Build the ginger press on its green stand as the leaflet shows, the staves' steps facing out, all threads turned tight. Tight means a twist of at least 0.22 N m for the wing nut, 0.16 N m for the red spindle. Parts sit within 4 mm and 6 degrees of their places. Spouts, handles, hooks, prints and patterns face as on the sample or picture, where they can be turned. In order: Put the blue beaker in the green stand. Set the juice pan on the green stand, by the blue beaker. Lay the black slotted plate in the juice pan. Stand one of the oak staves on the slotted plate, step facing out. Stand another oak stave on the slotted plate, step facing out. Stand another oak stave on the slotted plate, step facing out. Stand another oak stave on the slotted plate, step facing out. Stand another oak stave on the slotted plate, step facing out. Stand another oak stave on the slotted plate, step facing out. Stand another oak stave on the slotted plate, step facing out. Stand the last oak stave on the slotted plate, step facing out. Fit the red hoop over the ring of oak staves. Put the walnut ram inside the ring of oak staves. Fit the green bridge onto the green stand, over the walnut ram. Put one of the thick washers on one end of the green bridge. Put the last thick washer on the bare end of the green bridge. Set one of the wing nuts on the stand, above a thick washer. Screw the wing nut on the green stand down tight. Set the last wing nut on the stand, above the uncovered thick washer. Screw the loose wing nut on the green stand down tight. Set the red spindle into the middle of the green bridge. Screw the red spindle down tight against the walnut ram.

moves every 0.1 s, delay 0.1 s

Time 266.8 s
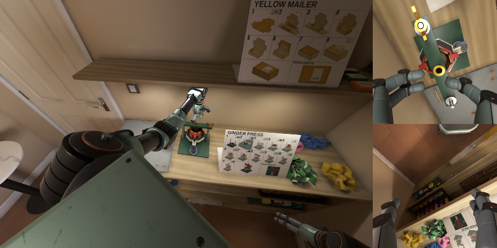C548 R614666254517597519425500566126t500425646i512574647m488574647e558630181 L518652398500600501447501415032t500525630i512476631m488476631e478605329 E541548

L457500508500497500500t500494497i500505498m500505498
L455503507t500490496i500509497m500509497
L450507507500497500500t500502501i500500501m500500501
L446510507500497500500t500504503i500499502m500498502
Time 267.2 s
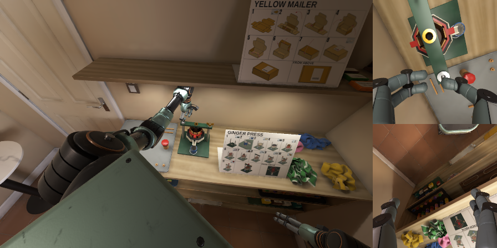C548 R614666254517597519425500566126t500425646i512574647m488574647e557630181 L499652401501600500449501414017t500516626i512482628m488483628e463606331 E541548

L443515505500496500500t500506503m500496502
L443518503500496501500
L444521502500496501500
L447522501500496500500
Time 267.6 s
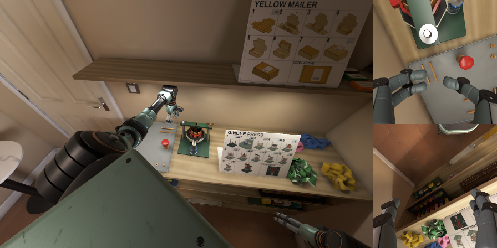C548 R614666254517597519425500566126t500425646i512574647m488574647e558630181 L477659404500600500454500411026t500522630i512479631m488479631e446604331 E541548

L448524499500496500500
L448526498500496500500
L449526496500496500500
L449525494500496500500
